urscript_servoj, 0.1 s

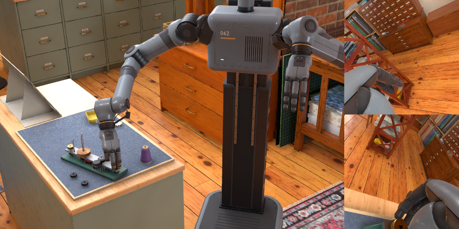R joints -9 60 -7 102 70 -46 -22, 500 -428 70, -1 0 -100, 89 45 -1, 24, tips 18 27 123, 25 67 124, 6 68 124, -13 42 57. L joints 44 64 -19 128 59 -98 53, 564 218 443, 0 1 -100, -100 1 0, 96, tips 17 13 122, 29 -106 123, 6 -107 125, -18 -107 121. Torso joints 719. Base. Camera 1977 252 1094, -85 -26 -45, -27 96 -3
servoj([-0.1625, 1.0460, -0.1286, 1.7767, 1.2275, -0.7975, -0.3764]) # right
rq_move(192) # right
set_thumb([0.018, 0.027, 0.123]) # right
set_index([0.025, 0.067, 0.124]) # right
set_middle([0.006, 0.068, 0.124]) # right
set_ring([-0.013, 0.042, 0.057]) # right
servoj([0.7707, 1.1248, -0.3246, 2.2269, 1.0369, -1.7160, 0.9209]) # left
rq_move(0) # left
set_thumb([0.017, 0.013, 0.122]) # left
set_index([0.029, -0.106, 0.123]) # left
set_middle([0.006, -0.107, 0.125]) # left
set_ring([-0.018, -0.107, 0.121]) # left
set_torso([0.719])
set_base([0.000, 0.000, 0.0000])

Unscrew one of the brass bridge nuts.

servoj([-0.2367, 0.8794, -0.1012, 1.8688, 0.6903, -0.8196, 0.2166]) # right
rq_move(195) # right
set_thumb([0.018, 0.029, 0.123]) # right
set_ring([-0.013, 0.041, 0.057]) # right
servoj([0.7678, 1.1250, -0.3248, 2.2271, 1.0347, -1.7134, 0.9204]) # left
set_base([0.000, 0.000, -0.0003])
